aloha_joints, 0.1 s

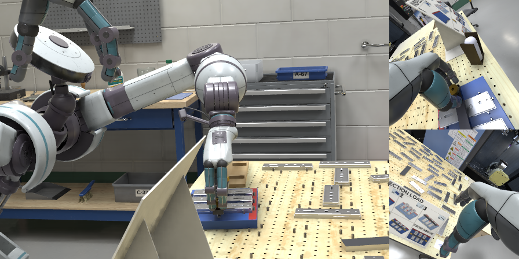R joints 32 116 32 52 112 -92 -22, 561 -809 444, 0 0 -100, 100 0 0, 119, tips 21 -14 152, 30 130 154, 6 130 155. L joints 147 15 -100 98 109 -47 0, 658 -236 71, -1 2 -100, -19 98 2, 36, tips 21 -30 153, 34 -86 154, 9 -86 154. Torso joints 274. Camera 944 -1650 521, -22 96 -19, 97 22 -6
[2.560, 0.268, -1.753, 1.705, 1.898, -0.817, 0.007, 0.30, 0.021, -0.030, 0.153, 0.034, -0.086, 0.154, 0.009, -0.086, 0.154, 0.558, 2.018, 0.562, 0.906, 1.960, -1.612, -0.384, 1.00, 0.021, -0.014, 0.152, 0.030, 0.130, 0.154, 0.006, 0.130, 0.155, 0.274]

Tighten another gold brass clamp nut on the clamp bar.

[2.701, 0.246, -1.887, 1.790, 1.718, -0.708, 0.482, 0.30, 0.021, -0.030, 0.153, 0.034, -0.085, 0.155, 0.009, -0.086, 0.154, 0.557, 2.019, 0.563, 0.903, 1.960, -1.613, -0.386, 1.00, 0.021, -0.014, 0.152, 0.030, 0.130, 0.154, 0.006, 0.130, 0.155, 0.273]
